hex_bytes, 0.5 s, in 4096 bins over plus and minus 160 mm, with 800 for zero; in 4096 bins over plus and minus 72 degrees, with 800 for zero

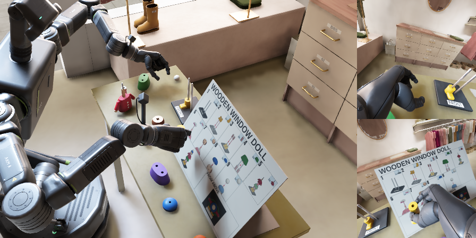R 13 818 789, 23 65 73, 95 0 -30, 12, tips 15 29 124, 15 66 125, 6 45 63, -10 42 56, -22 42 51. L -58 900 1196, 52 64 -56, -73 0 -68, 25, tips 15 -19 124, 15 -75 126, 7 -44 74, -10 -40 66, -22 -39 59. Base. Camera 982, 1 70 72, 100 -1 0

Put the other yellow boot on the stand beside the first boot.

BC34F8B2089F80A777FFF8008008008008008008008008008008008008008008007FD7FD7FF800800800BDC800800800800800800800800800800800800800800800800800800
